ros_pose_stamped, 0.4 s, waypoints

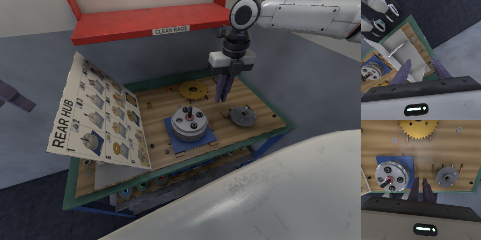R 424 -323 156, -4 2 -100, -23 -97 -1, 13. L 488 236 290, 12 -7 -99, 49 87 0, 68. Base. Head -24 52. Camera 139 -30 501, 57 -25 -79, -40 -92 0
right_pose: {position: {x: 0.4238, y: -0.3231, z: 0.1556}, orientation: {x: -0.993, y: 0.117, z: 0.023, w: 0.005}}
right_gripper: {position: 0.0125}
left_pose: {position: {x: 0.4881, y: 0.2355, z: 0.2896}, orientation: {x: 0.254, y: 0.965, z: -0.018, w: 0.066}}
left_gripper: {position: 0.0683}
base: {forward: 0.0000, left: 0.0000, turn_left: 0.000}
head: {pan: -0.415, tilt: 0.904}

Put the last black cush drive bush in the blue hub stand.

right_pose: {position: {x: 0.3968, y: -0.4120, z: 0.1252}, orientation: {x: -0.984, y: 0.175, z: 0.044, w: 0.008}}
left_pose: {position: {x: 0.5492, y: 0.2270, z: 0.2135}, orientation: {x: 0.388, y: 0.915, z: -0.043, w: 0.102}}
left_gripper: {position: 0.0545}
base: {forward: 0.0002, left: 0.0001, turn_left: 0.000}
head: {pan: -0.413, tilt: 0.904}
